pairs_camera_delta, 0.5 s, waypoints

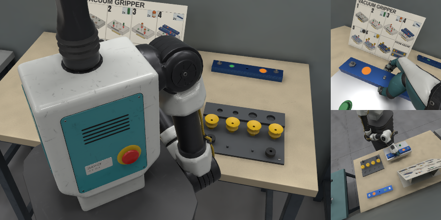R -83 -73 1303, -38 60 70, 22 -68 70, 44, tips 15 16 124, 23 75 125, 6 75 125, -10 43 55, -22 42 50. Base. Camera 938, -1 -73 -68

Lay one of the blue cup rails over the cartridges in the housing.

position x=+0 y=+0 z=-1 rotation rx=-0.4 ry=+0.2 rz=-0.1 grip=-15 thumb thumb_x=+0 thumb_y=+15 thumb_z=-2 index index_x=+0 index_y=-7 index_z=-1 middle middle_x=+0 middle_y=-7 middle_z=-2 ring ring_x=+0 ring_y=+0 ring_z=+0 little little_x=+0 little_y=+0 little_z=+0 | base forward=+0 left=+0 turn_left=+0.0
